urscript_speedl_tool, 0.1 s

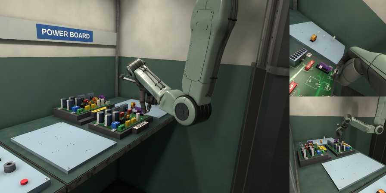R 24 312 970, 1 100 1, 59 -1 81, 6, tips 19 38 148, 21 73 150, 8 54 75, -13 52 67. Camera 370, 1 24 97, 100 -4 0

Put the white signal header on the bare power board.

speedl(in_tool([-0.002, -0.018, 0.023, 0.00, 0.00, 0.00]), a=5)
rq_move(255)
set_thumb([0.000, 0.000, 0.000])
set_index([0.000, 0.000, 0.000])
set_middle([0.000, 0.000, 0.000])
set_ring([0.000, 0.000, 0.000])
